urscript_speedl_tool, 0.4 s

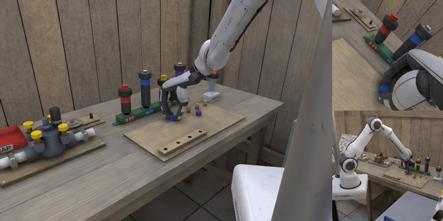R 32 405 860, -3 100 2, -82 -4 57, 17, tips 21 47 177, 34 86 178, 9 85 178, -14 57 93, -30 56 84. Base. Camera 1218, 0 41 91, 100 -1 0

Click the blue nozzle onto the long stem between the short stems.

speedl(in_tool([0.002, 0.007, -0.145, 0.00, 0.00, 0.00]), a=5)
rq_move(252)
set_thumb([0.001, 0.005, -0.001])
set_index([-0.001, -0.005, -0.003])
set_middle([-0.002, -0.003, -0.003])
set_ring([0.000, 0.001, -0.012])
set_little([0.001, 0.004, -0.009])
set_base([0.000, 0.000, 0.000])
